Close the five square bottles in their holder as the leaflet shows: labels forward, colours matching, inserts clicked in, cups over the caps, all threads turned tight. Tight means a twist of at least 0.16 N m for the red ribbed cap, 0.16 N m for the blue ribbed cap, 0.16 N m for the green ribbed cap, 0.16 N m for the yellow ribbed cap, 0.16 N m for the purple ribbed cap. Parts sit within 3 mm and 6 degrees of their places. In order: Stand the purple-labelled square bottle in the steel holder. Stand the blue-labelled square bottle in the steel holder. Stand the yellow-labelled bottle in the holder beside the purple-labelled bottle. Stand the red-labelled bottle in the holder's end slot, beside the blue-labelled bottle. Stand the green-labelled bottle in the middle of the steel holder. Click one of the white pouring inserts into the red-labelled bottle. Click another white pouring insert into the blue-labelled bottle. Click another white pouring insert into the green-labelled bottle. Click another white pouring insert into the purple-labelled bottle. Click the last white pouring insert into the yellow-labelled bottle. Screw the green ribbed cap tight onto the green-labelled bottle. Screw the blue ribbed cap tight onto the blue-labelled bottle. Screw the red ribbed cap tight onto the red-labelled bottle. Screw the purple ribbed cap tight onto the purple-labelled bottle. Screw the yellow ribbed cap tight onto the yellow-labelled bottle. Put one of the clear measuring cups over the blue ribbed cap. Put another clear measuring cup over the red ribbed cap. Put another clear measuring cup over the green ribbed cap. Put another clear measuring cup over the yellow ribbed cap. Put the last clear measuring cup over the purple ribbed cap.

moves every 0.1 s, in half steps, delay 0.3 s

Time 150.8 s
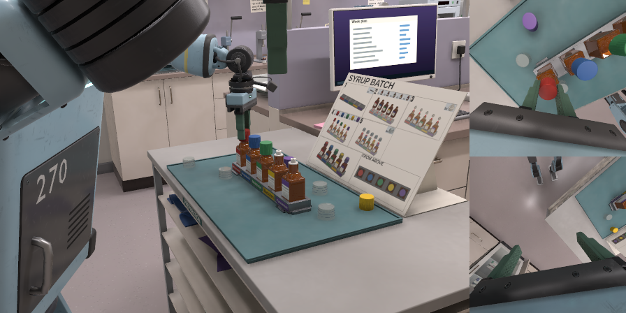C518 R510519385500600499509501600110e478498323 L501587553500600500444500417031e424522558

L500500500502604499500
L500500500502604499500
L500500500500604500500
L500500500501604502500
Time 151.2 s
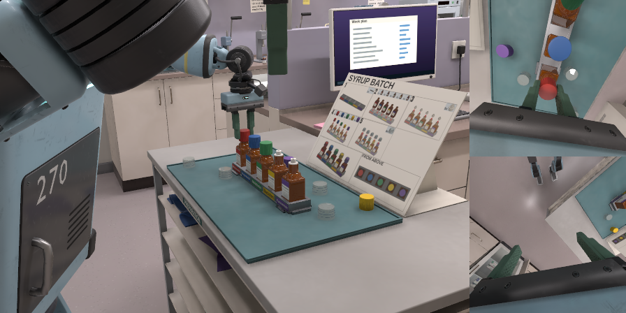C518 R510518385500600499509501600110e478498323 L501587553500600500402500480031e424523558

L500500500502604499500
L500500500502604499500
L500500500500604500500
L500500500500600500500
